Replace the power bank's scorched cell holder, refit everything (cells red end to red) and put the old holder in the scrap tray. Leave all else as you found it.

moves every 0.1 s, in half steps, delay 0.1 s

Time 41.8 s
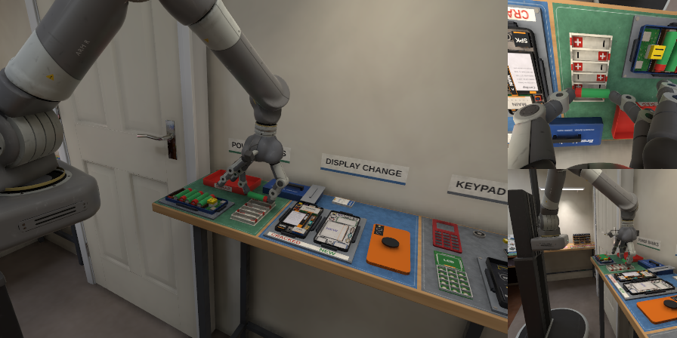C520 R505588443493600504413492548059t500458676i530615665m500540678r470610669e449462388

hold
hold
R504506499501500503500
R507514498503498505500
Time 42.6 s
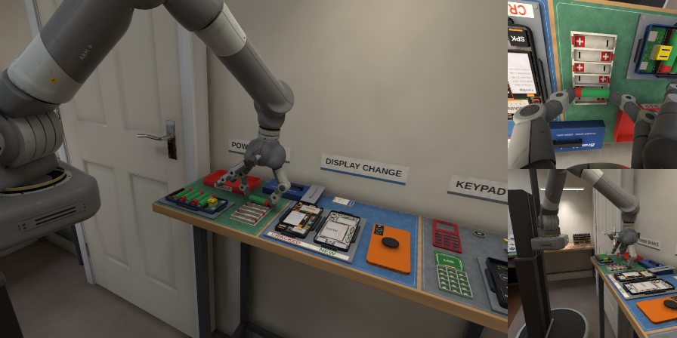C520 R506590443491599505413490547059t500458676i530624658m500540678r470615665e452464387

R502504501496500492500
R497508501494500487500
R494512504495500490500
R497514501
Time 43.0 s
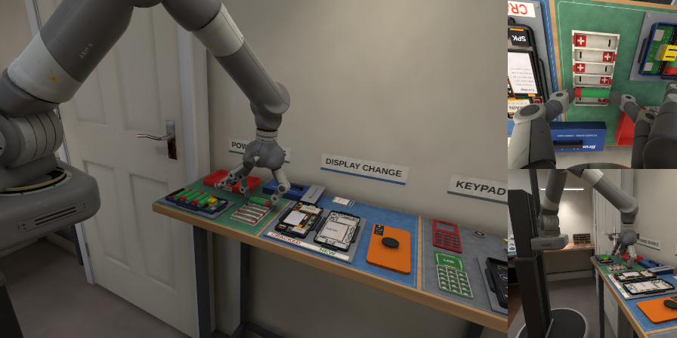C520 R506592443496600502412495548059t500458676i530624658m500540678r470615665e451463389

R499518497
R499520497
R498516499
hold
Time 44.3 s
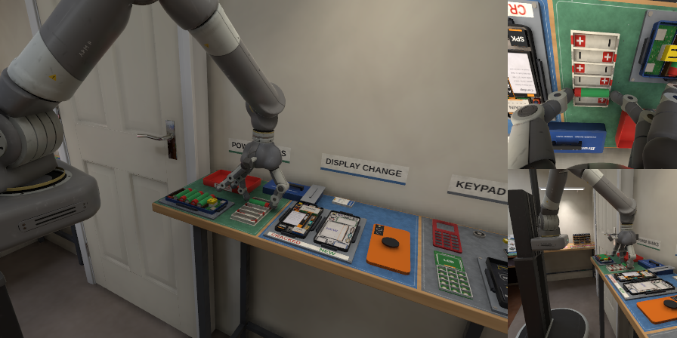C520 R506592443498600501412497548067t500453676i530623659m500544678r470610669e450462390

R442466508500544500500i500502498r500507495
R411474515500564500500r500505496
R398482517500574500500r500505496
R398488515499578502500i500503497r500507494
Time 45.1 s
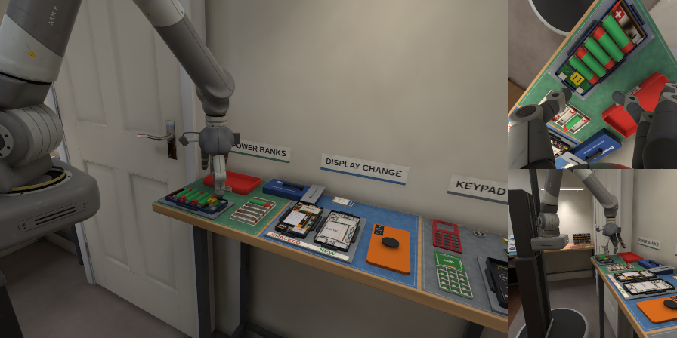C520 R472584449500600502485498599073t500450676i530622659m500547677r470624658e422444398

R403512514502574501500r500504496
R411520513500566500500r500503497
R444528509499544502500
R478534503501520503500
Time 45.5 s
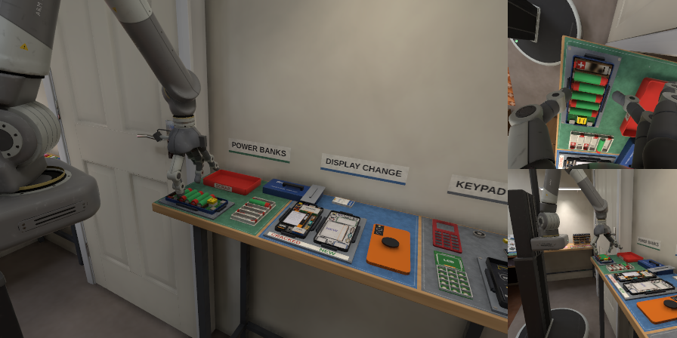C520 R451586452502600502540497592073t500450676i530622659m500547677r470621660e409440403

R498524499501508503500r500503497
hold
Rr500503497
Rr500503497
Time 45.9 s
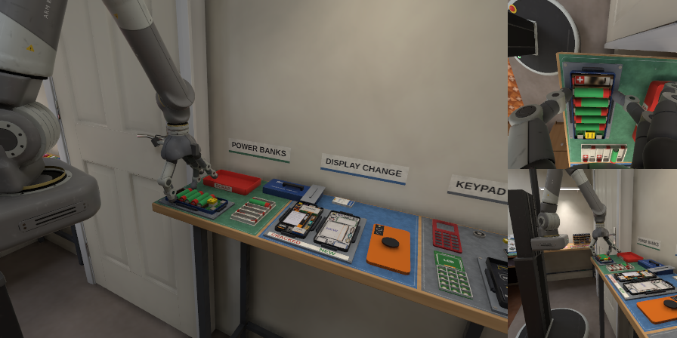C520 R448591453501600502549497587073t500450676i530622659m500547677r470619662e412442405

R500500500r500503497
Rr500503497
Rt500505500i500503497m500495500r500507494
Rr500508493
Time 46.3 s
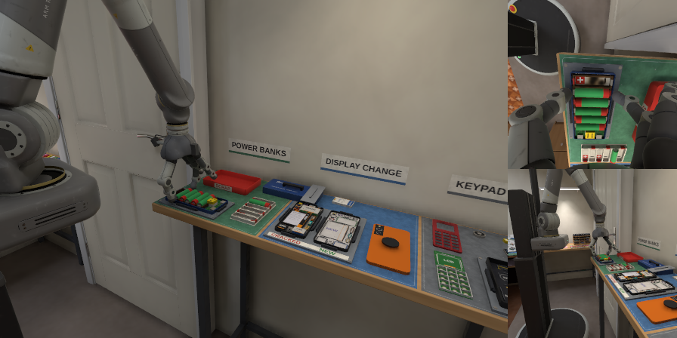C520 R448591453501600503549497587073t500450676i530622659m500547677r470617664e412442405

Rt500505500
Rt500505500i500503497m500496500
Rt500505500m500495500
Rt500505500m500500501
Rt500503500i500503497m500495500
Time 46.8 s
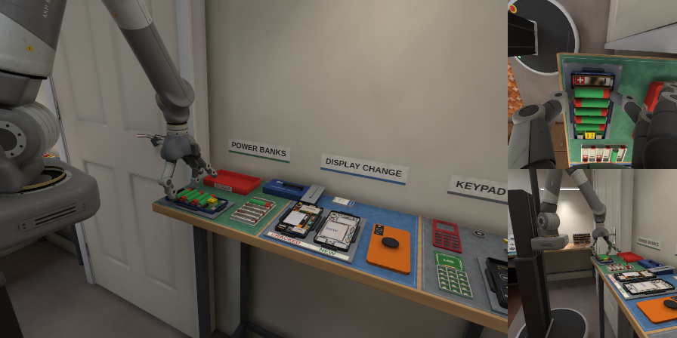C520 R448591453501600503549497587063t500456676i530621660m500542678r470622660e412442405

Rt500509498i500500499m500485497r500499500
Rt500515497i500497503m500475494r500496503
Rt500517496i500494505m500474493r500493506
Rt500518496i500494505m500473493r500494504
Ri500493505r500495503
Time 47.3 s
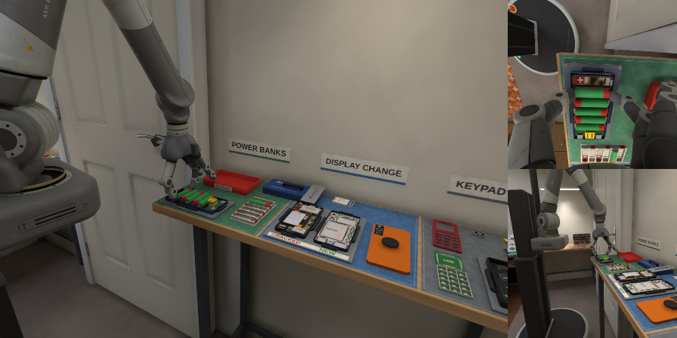C520 R448591453501600503549497587059t500458675i530616665m500540678r470614666e412442405

R500488500t500517497i500494504r500496503
R500466500i500496503r500492505
R513454498500488500500i500495503
R539462496500470500500r500497502
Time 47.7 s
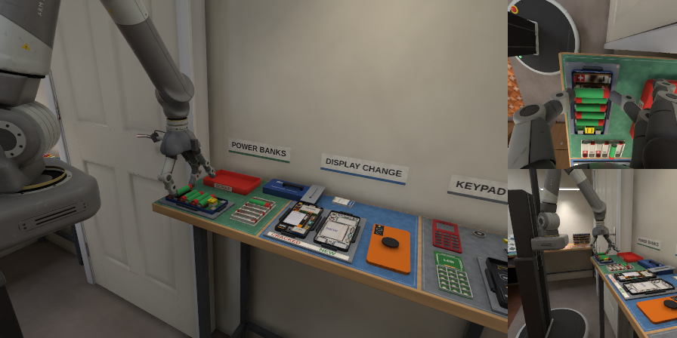C520 R448586453501600503547497588059t500458675i530609669m500540678r470607671e409440403

R569478495502452501500i500498501r500497501e533506483
R592490495501436503500i500497501e563516483
R603496494502426501500e577524483
R603500494504422501500i500496502r500496502
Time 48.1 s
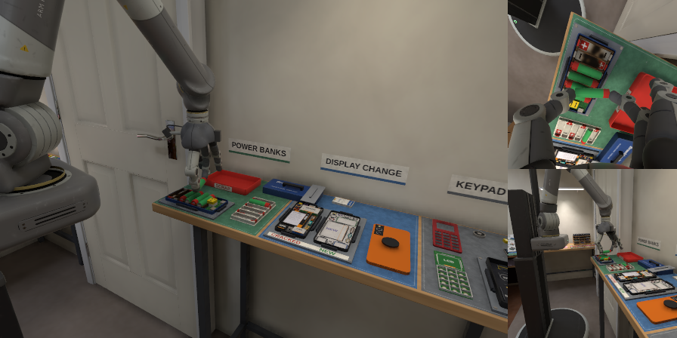C520 R464581451499600504508496600059t500458675i530604672m500540678r470602673e414441400

R604502492504422501500i500494503r500495503
R604504492503422499500
R605508495503422499500
R605512495503422499500i500497501r500499500
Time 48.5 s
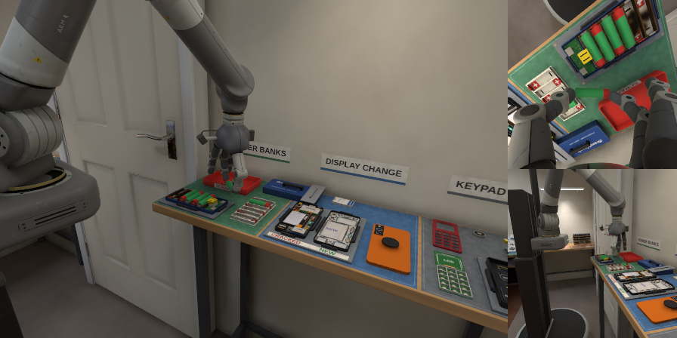C520 R487582450495600505450493587059t500458675i530598675m500540678r470597676e432449394

R599518495503428499500
R580524495503440499500i500497501
R551524498503458499500r500498500
R521512501
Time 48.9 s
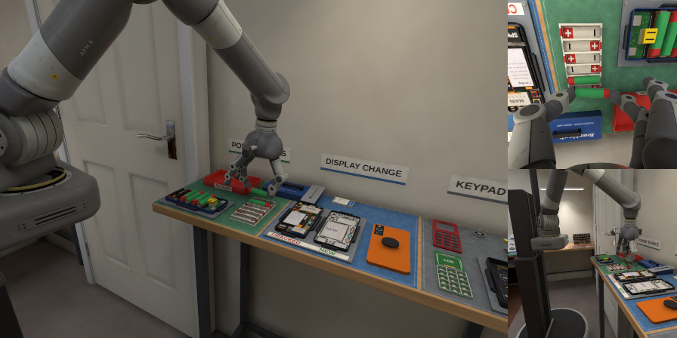C520 R507587448492600504415491552059t500458675i530595676m500540678r470596676e450462391

R502502501501496498500
hold
R498498499
Ri500510495r500509495
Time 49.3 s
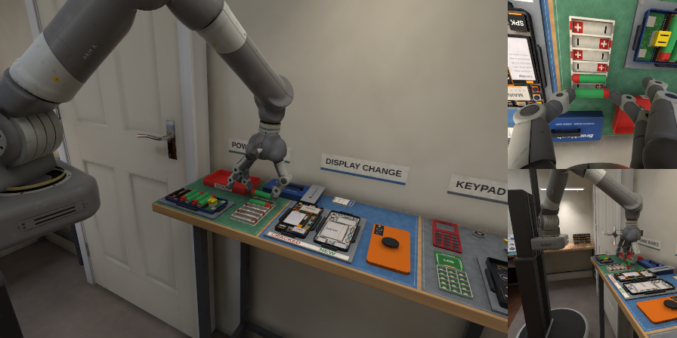C520 R508588448493600504412492547059t500458675i530595676m500540678r470594676e452464390

Rr500510495
Ri500510495r500510495
Ri500510494r500510494
Ri500510494r500510494
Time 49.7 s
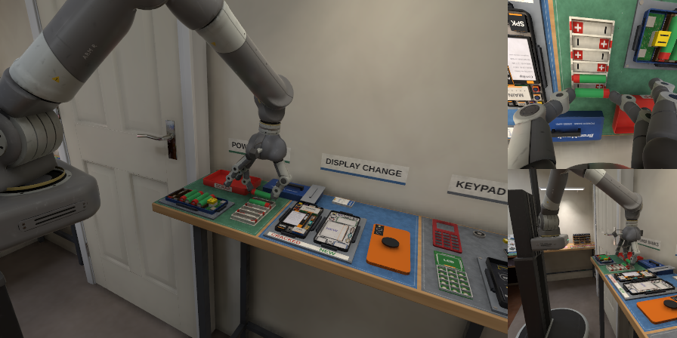C520 R508587448493600504412492548059t500458675i530605671m500540678r470604671e452464390

Ri500510494r500510494
Ri500509493r500509493
Ri500509493r500509493
hold
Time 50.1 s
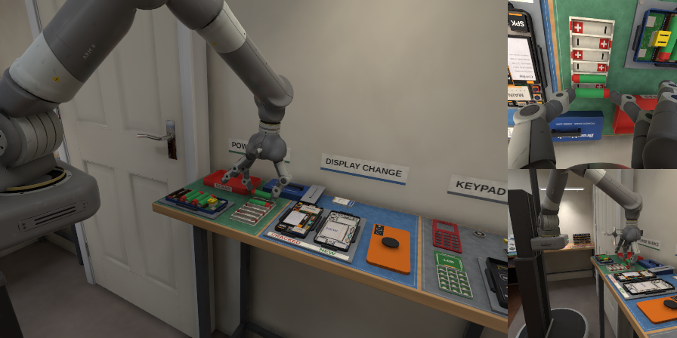C520 R508587448493600504412492548059t500458675i530617664m500540678r470616663e452464390

hold
R504508499501500503500
R509514499503500505500
R507516498503502505500
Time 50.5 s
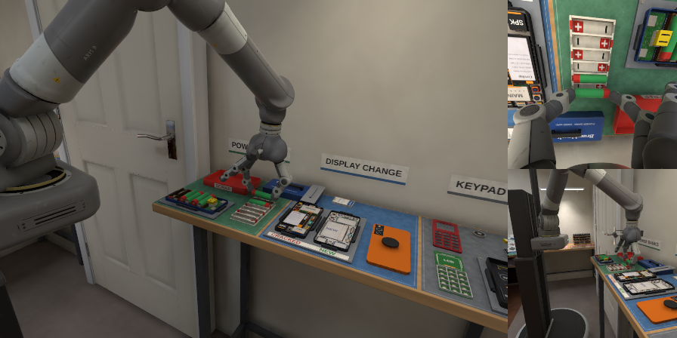C520 R509589448492600505413490547059t500458675i530623659m500540678r470621659e453465390

R503512499
R501506498
R503504497499498497500
R501506498496500492500
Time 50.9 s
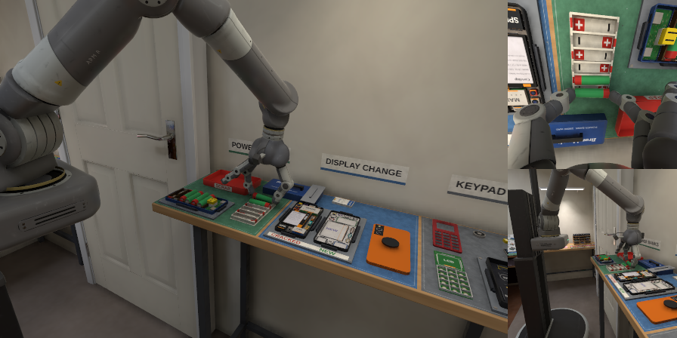C520 R509591448490599505413489548059t500458675i530623659m500540678r470621659e455467390

R495508503494500487500
R495510503495500490500
R497514501497500495500
R500518500
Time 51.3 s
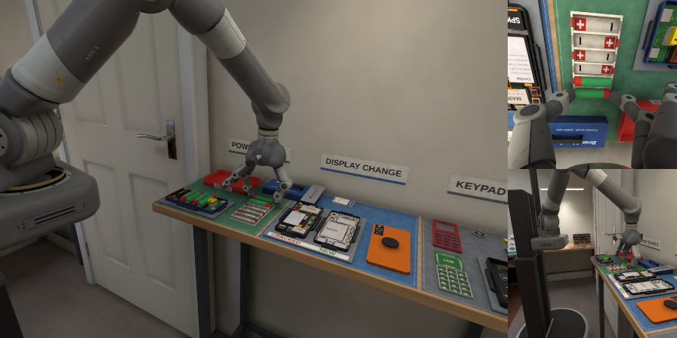C520 R509593448497600502412496548059t500458675i530623659m500540678r470621659e453465392

R500516500
R500516500
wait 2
R500508500t500508499i500502498m500486498r500501499
R500502500t500499500i500499500m500499500r500499500
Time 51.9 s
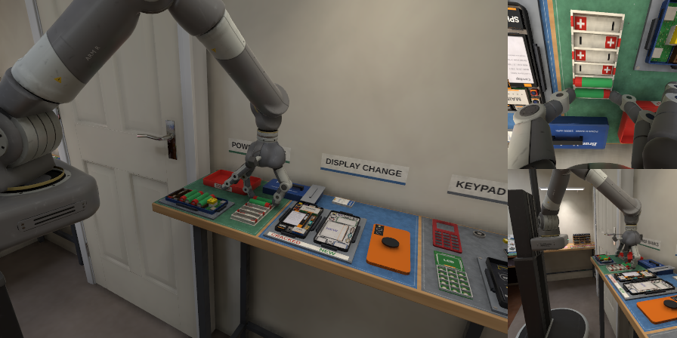C520 R509593448498600502412497548059t500458675i530623659m500540677r470621659e453465393

R500500500t500498500i500500501m500501500r500499500
R498498499t500497500m500502500r500500501
R498496499t500497500i500500501m500503500r500501500
R498492499t500494500i500501500m500505500r500501499
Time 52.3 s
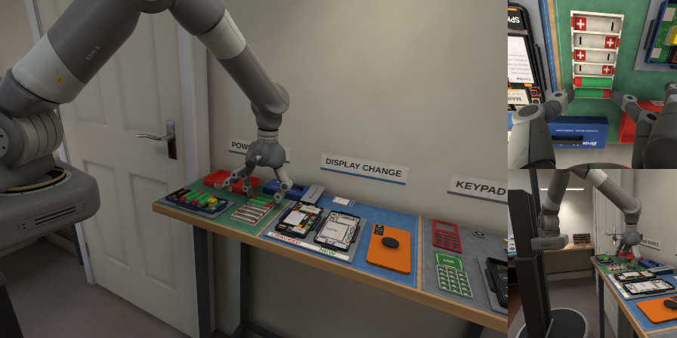C520 R509593448497600502412497548064t500455675i530622659m500543678r470621659e453465393

R492480499500510500500i500502499r500502499
R477466501500524500500r500503498
R444466503500544500500i500501499
R415474503500564500500i500501499
